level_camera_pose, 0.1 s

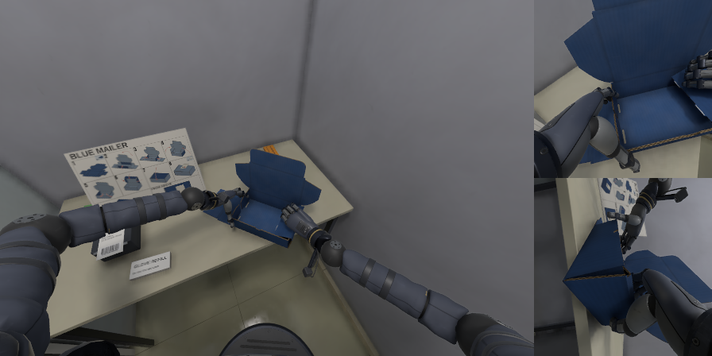R 103 648 400, 3 65 76, -85 -38 37, 53, tips 15 12 124, 21 82 125, 4 76 125, -13 77 121, -28 81 110. L -108 645 426, 41 90 -15, -28 -3 -96, 96, tips 10 16 121, 23 -122 113, 3 -125 113, -12 -124 110, -29 -120 89. Base. Camera 703, 0 73 69, 100 0 0
R526662350503565576415462537053t500500500i500500500m500500500r500500500l500500500 L473661356541590485472497404096t500500500i500500500m500500500r500500500l500500500 B500500500

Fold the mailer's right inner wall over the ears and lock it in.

R526663350507567574413468538050m500495500r500495500l500497500 L473661356541590485472496404096t500499500i498500500m501501500r500500499l500499499
